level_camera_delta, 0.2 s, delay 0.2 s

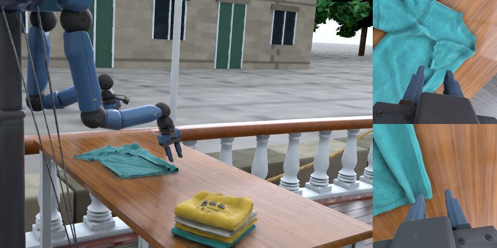R -18 544 1963, 30 94 16, 82 -34 45, 36. L -317 448 2131, 16 94 31, 42 -35 84, 36. Base. Camera 612, 1 20 98, 100 -6 0

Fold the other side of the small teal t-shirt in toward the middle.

R508525504500500500500 L482516495495501503500
